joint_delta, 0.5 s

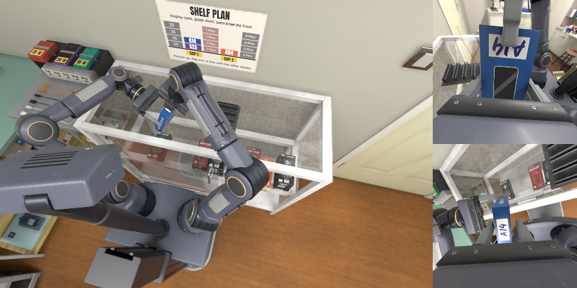R joints -2 14 50 74 -13 88 67, 369 -6 1345, 13 42 -90, -28 -85 -44, 49. L joints 18 17 34 92 36 82 -96, 382 35 1272, -27 -86 -43, -95 30 0, 91. Torso joints 571. Base. Camera -29 -273 1949, 43 11 -90, 23 -97 -1

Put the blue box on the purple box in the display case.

R499501499498499502500477 L500500500500500500500492 B500500500
